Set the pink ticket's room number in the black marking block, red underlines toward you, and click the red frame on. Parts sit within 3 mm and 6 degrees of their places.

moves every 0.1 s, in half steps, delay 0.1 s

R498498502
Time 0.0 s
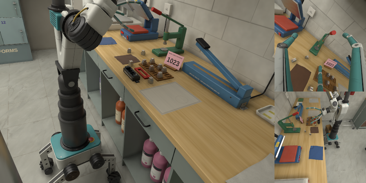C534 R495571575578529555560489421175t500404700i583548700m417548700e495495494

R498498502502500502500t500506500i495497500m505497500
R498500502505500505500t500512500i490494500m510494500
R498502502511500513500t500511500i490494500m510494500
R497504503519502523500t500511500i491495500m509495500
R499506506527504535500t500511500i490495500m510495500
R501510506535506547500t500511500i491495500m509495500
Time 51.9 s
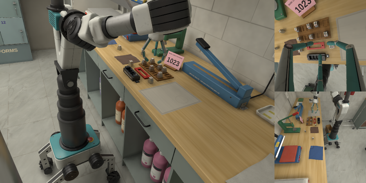C534 R531608499506594533478533408057t500465699i530517699m469517700e520526388

R516494473498508500500e483510474
R520492468498510500500e480512469
R523492462498512500500e476516460
R525492454498512500500e474524459
R528494449498514500500e473530457
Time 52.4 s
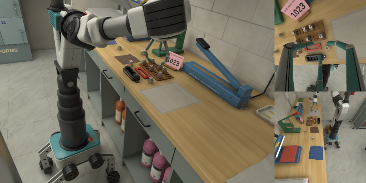C534 R536607492508595532471533410057t500465699i530517699m469517700e516528382

R526494447498514502500e472534453
R525494444500516502500e470540452
R523498444499516504500e472546453
R519500443499514506500e473554455
R514504446500514508500e475560457
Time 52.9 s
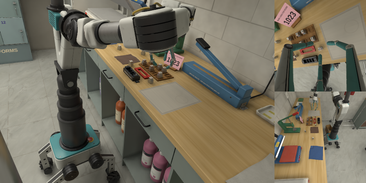C534 R541606481509595531462532413057t500465699i530517699m469517700e511534374

R509508451500512510500e478564460
R506510456502510511500e481572465
R500514463501508513500e488580471
R496518472503504513500e494582482
R491520484503502515500e501584488
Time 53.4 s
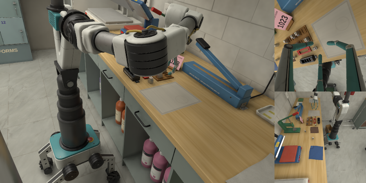C534 R543609471504595532453530417057t500465699i530517699m469517700e507546366

R489522493503498515500e509586498
R485522505503494515500
R480520514501490515500
R478518524501488513500e531580527
R478516534499484512500e537566535
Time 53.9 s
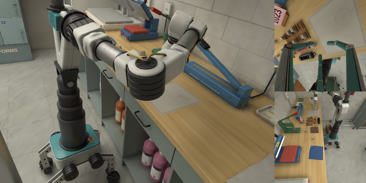C534 R539614470493594534452526416057t500465699i530517699m469518700e509564366

R478512536497482512500e535532535
R473508539496478509500e541538544
R475506539496476509500e542534549
R476502542494476507500e544526551
R476498542493476505500e545516555
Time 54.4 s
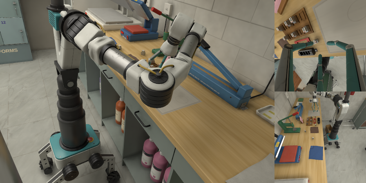C534 R534617477480593530463521410057t500465699i530517699m469517700e518577376

R477494540489474502500e546508558
R479492538488474499500e546500560
R480490534488474497500e541494554
R483488531488476497500e539490556
R486484527487478495500e536484551
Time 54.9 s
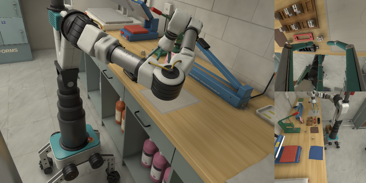C534 R530616484475595519481514403057t500465699i530517699m469518700e528579389

R488484524487480495500e532480548
R489484520487482493500e527478543
R490484516487484493500e523478536
R491486512489486493500e518478531
R493486511489488495500e516480528
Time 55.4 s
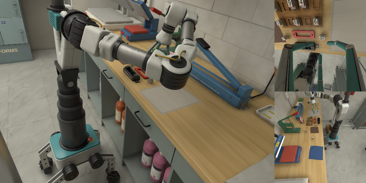C534 R528614488477597506495505400057t500465699i530517699m469517700e536575400

R496488509491490496500e513482525
R496490507493492496500e509486516
R497492505e504488509
R495494503497496497500
hold
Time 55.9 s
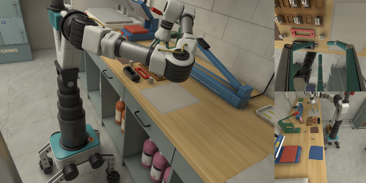C534 R528612489479598500501500400057t500465699i530517699m469517700e539571406

hold
hold
R498498500t500503500i498499500m503499500
R498498500500500502500t500504499i495498499m505497499e497492493
R498498502497500503500t500502500i498499500m502499500e499486496
R498498502494500507500t500503500i496498500m504498500e502484502
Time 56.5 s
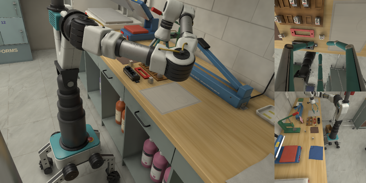C534 R528612489480598499502499400052t500467699i528516699m472516699e539570407

R499498504490498506500t500500501i501501501m499501501
R499502504488498508500m499501500e507488514
R499514504486498507500i502501500m498501500e507484514
R499526504486498507500e506482512
R497542503487498505500e505486513
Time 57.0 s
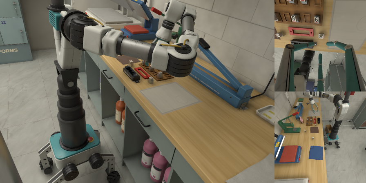C534 R528613489475596492503492400051t500468700i528516700m472516700e540567410

R497552503487498503500e504490509
R497558503e502492509
R498556502494500501500e500500500
R498548502
R498536500
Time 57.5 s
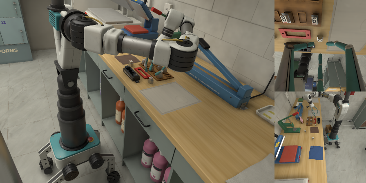C534 R528623489472595484504484401051t500468700i528516699m472516700e541565413

R498520502
hold
hold
hold
hold
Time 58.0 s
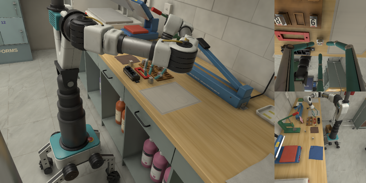C534 R528628489472595483504484401051t500468700i528516699m472516700e541566413

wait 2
R498508502t500506500i495497500m505497500
R498516502t500512500i490494500m510494500
R498524502t500513500i490494500m510494500
R498524502t500506500i490494500m510494500
Rt500506500i496498500m504497500
R496508499i496498500m504498500
